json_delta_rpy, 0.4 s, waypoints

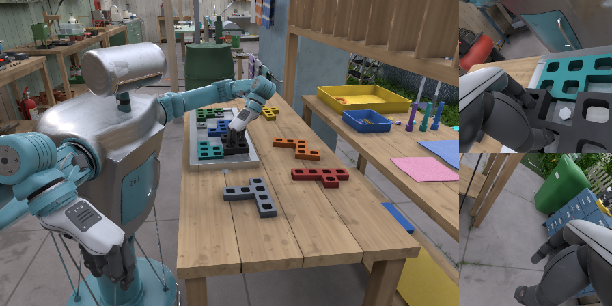R 417 -460 991, 0 0 -100, 99 -17 0, 25, tips 15 19 124, 15 75 126, 6 43 74. L 426 237 911, -14 9 -99, 37 93 4, 16, tips 15 -24 124, 15 -67 125, 7 -45 63. Base. Camera 700 -745 1380, -26 86 -44, 96 29 -1

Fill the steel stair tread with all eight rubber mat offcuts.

{"right": {"position": {"x": 0.0, "y": -0.1, "z": 0.1}, "grip": 0.27, "thumb": {"thumb_x": 0.2, "thumb_y": 0.4, "thumb_z": 0.0}, "index": {"index_x": 0.0, "index_y": -0.2, "index_z": 0.0}, "middle": {"middle_x": 0.0, "middle_y": 0.1, "middle_z": 0.2}}, "left": {"position": {"x": 0.0, "y": 0.0, "z": -8.9}, "rotation": {"roll": 0.0, "pitch": 0.1, "yaw": 0.0}, "grip": 0.02, "thumb": {"thumb_x": 2.1, "thumb_y": -20.5, "thumb_z": -5.6}, "index": {"index_x": 3.2, "index_y": 19.3, "index_z": -6.1}, "middle": {"middle_x": 0.0, "middle_y": -0.1, "middle_z": 0.0}}, "base": {"forward": 0.0, "left": 0.1, "turn_left": 0.0}}
